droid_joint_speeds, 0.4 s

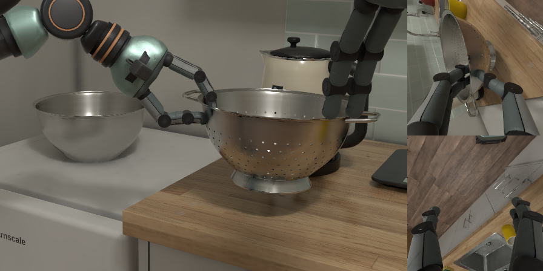R joints 58 0 58 0 -116 -90, 657 -238 1161, 0 0 -100, 0 100 0, 126, tips 0 -75 146, 12 74 147, -12 74 147. L joints 6 -2 105 6 -57 -10, 632 200 1071, 81 -12 -58, -57 8 -82, 2, tips 0 11 143, 12 -8 147, -12 -7 146. Torso joints 885. Camera 401 -628 1271, 26 93 -27, 96 -26 2

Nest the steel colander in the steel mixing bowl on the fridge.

[0.00, 0.00, 0.00, 0.00, 0.00, 0.00, 0.00, 0.000, 0.000, 0.000, 0.000, 0.000, 0.000, 0.000, 0.000, 0.000, 0.01, 0.00, 0.01, -0.01, -0.01, 0.00, 1.00, 0.000, 0.000, 0.000, 0.000, 0.002, -0.002, 0.000, 0.000, 0.000, 0.000]
